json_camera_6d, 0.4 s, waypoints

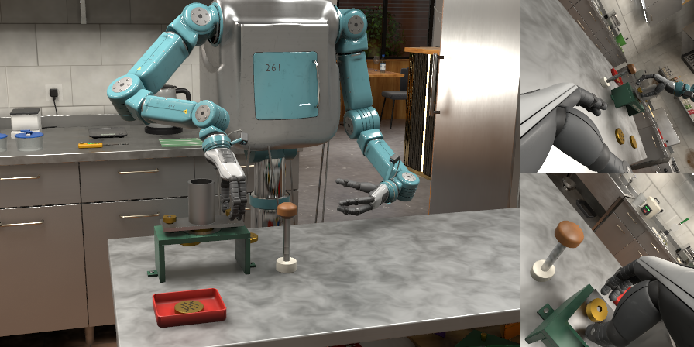R -65 82 1448, -4 98 20, 40 20 -89, 48, tips 15 15 124, 22 77 125, 4 79 125. L 219 53 1751, -99 -13 -4, 3 -52 85, 96, tips 15 12 123, 21 -106 124, 4 -106 125. Base. Camera 556, 1 -97 -23
{"right": {"position": [-0.065, 0.082, 1.448], "rotation": [0.915, -0.047, 0.401, 0.402, 0.196, -0.894], "gripper": 0.048, "thumb": [0.015, 0.015, 0.124], "index": [0.022, 0.077, 0.125], "middle": [0.004, 0.079, 0.125]}, "left": {"position": [0.219, 0.053, 1.751], "rotation": [0.129, -0.843, -0.523, 0.034, -0.523, 0.852], "gripper": 0.096, "thumb": [0.015, 0.012, 0.123], "index": [0.021, -0.106, 0.124], "middle": [0.004, -0.106, 0.125]}, "base": [0.000, 0.000, 0.000]}

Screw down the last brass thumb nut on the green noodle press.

{"right": {"position": [-0.040, 0.081, 1.448], "rotation": [0.810, 0.025, 0.586, 0.579, 0.120, -0.806], "gripper": 0.047, "thumb": [0.015, 0.015, 0.124], "index": [0.021, 0.078, 0.126], "middle": [0.005, 0.078, 0.125]}, "left": {"position": [0.219, 0.053, 1.751], "rotation": [0.129, -0.843, -0.523, 0.035, -0.523, 0.852], "gripper": 0.096, "thumb": [0.015, 0.012, 0.123], "index": [0.021, -0.106, 0.124], "middle": [0.004, -0.106, 0.125]}, "base": [0.000, 0.000, 0.000]}
